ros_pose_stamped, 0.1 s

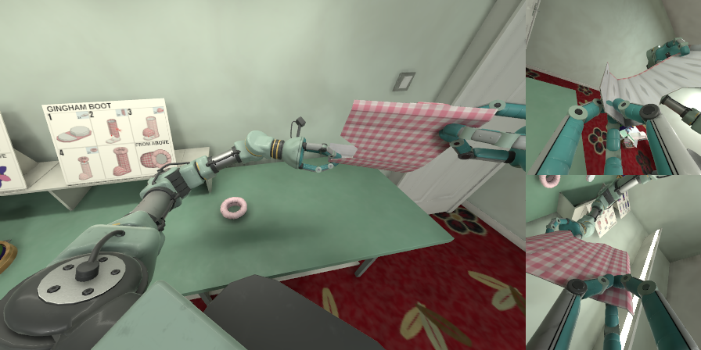R 472 -89 505, -9 100 -4, -30 1 95, 0, tips 0 -6 145, 3 4 145, -10 2 146. L 555 69 346, 21 -98 1, -41 -8 91, 0, tips 0 7 146, 4 -6 145, -6 -3 146. Base. Head 30 40. Camera 100 42 630, 66 38 -65, 50 -87 0
right_pose: {position: {x: 0.4722, y: -0.0895, z: 0.5047}, orientation: {x: -0.140, y: 0.708, z: 0.689, w: 0.073}}
right_gripper: {position: 0.0000}
right_thumb: {thumb_x: 0.0000, thumb_y: -0.0059, thumb_z: 0.1451}
right_index: {index_x: 0.0030, index_y: 0.0036, index_z: 0.1448}
right_middle: {middle_x: -0.0098, middle_y: 0.0018, middle_z: 0.1463}
left_pose: {position: {x: 0.5552, y: 0.0688, z: 0.3458}, orientation: {x: 0.700, y: -0.074, z: 0.225, w: 0.674}}
left_gripper: {position: 0.0000}
left_thumb: {thumb_x: 0.0000, thumb_y: 0.0072, thumb_z: 0.1461}
left_index: {index_x: 0.0045, index_y: -0.0060, index_z: 0.1454}
left_middle: {middle_x: -0.0055, middle_y: -0.0032, middle_z: 0.1456}
base: {forward: 0.0000, left: 0.0000, turn_left: 0.000}
head: {pan: 0.522, tilt: 0.699}

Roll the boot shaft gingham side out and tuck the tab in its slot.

right_pose: {position: {x: 0.4723, y: -0.0894, z: 0.5046}, orientation: {x: -0.140, y: 0.708, z: 0.689, w: 0.074}}
right_gripper: {position: 0.0218}
right_thumb: {thumb_x: 0.0000, thumb_y: 0.0126, thumb_z: 0.1331}
right_index: {index_x: -0.0193, index_y: -0.0112, index_z: 0.1248}
right_middle: {middle_x: 0.0185, middle_y: -0.0104, middle_z: 0.1251}
left_pose: {position: {x: 0.5528, y: 0.0684, z: 0.3519}, orientation: {x: 0.674, y: -0.207, z: 0.347, w: 0.618}}
left_gripper: {position: 0.0228}
left_thumb: {thumb_x: 0.0000, thumb_y: -0.0145, thumb_z: 0.1320}
left_index: {index_x: -0.0184, index_y: 0.0114, index_z: 0.1248}
left_middle: {middle_x: 0.0196, middle_y: 0.0108, middle_z: 0.1246}
base: {forward: 0.0001, left: 0.0000, turn_left: 0.000}
head: {pan: 0.520, tilt: 0.701}
